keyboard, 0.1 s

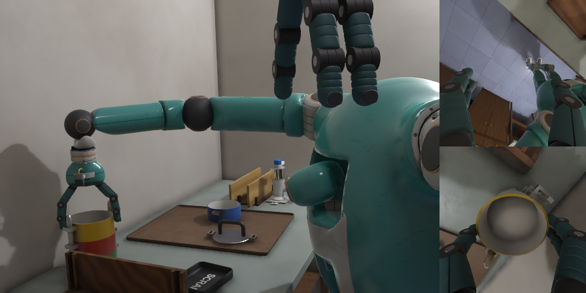R -334 318 1017, 0 100 3, -99 1 -17, 111, tips 0 -66 146, 12 62 147, -12 62 147. L 71 4 347, 0 100 0, -13 0 99, 126, tips 0 75 145, 12 -74 147, -12 -74 147. Base. Camera 454, -1 15 99, 100 4 0

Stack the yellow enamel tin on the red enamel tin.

R> z15 thumb 0 -5 0 index 0 7 0 middle 0 8 0
